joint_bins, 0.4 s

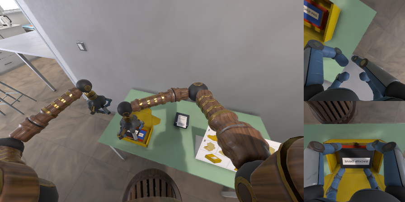R joints 12 74 -102 113 71 -86 80, 452 121 138, -1 -1 -100, 91 41 -1, 108, tips 0 -65 179, 63 -1 178, -1 62 178, -62 1 178. L joints 69 65 -89 110 70 -96 1, 618 357 177, 1 -8 -100, -79 61 -6, 14, tips 0 -1 178, 34 0 132, 0 -34 132, -34 0 132. Torso joints 422. Base. Camera 116 -1 863, 66 -4 -75, -6 -100 0

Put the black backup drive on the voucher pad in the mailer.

127 127 126 126 126 129 129 121 128 128 128 128 128 128 128 128 128 128 128 128 128 128 128 128 128 128 128 18 128 128 128 128 128 128 128 128 128 128 128 128 129 128 128 128
